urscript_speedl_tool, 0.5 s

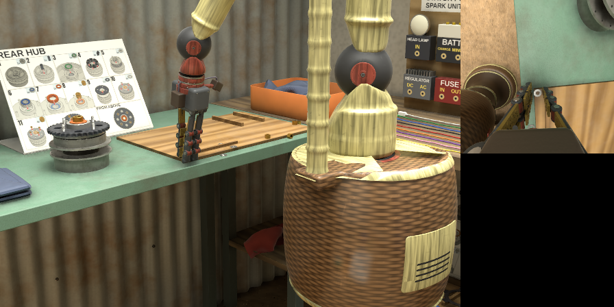R -118 437 1557, -11 98 13, -66 -17 73, 24. Base. Camera 1306, 0 27 96, 100 1 0

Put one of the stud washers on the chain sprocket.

speedl(in_tool([-0.001, 0.003, -0.018, 0.00, 0.00, 0.00]), a=5)
rq_move(208)
set_base([0.000, 0.000, 0.000])
